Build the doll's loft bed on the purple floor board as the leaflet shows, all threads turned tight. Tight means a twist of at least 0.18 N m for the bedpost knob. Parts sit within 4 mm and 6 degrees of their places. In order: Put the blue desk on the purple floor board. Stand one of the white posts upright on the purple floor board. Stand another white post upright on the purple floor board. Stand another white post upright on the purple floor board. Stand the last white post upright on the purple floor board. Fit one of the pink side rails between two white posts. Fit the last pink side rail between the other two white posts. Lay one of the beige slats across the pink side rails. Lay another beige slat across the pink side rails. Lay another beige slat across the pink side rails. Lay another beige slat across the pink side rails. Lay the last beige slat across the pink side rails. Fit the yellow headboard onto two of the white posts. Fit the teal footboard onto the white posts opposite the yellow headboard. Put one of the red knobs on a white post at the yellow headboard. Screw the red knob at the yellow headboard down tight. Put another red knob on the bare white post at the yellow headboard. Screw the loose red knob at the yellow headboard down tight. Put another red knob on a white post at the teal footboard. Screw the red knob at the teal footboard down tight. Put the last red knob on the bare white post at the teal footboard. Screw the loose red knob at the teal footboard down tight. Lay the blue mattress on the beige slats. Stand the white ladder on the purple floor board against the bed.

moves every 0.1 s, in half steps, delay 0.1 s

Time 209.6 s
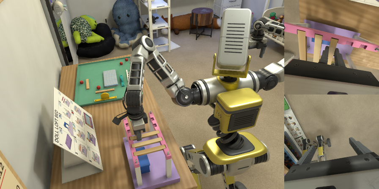C536 R656671564500600500598500522110e706628513 L480680424500600500477500597019e492605492

L500502500500500500515
hold
hold
hold
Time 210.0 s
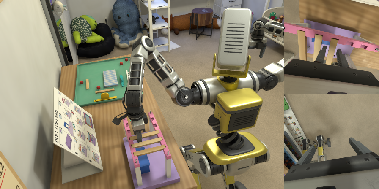C536 R656671564500600500598500522110e706628513 L480681424500600500477500597034e492605492

L499490502
L495470506500502500500
L480460518500512500500
L460466541500526500500
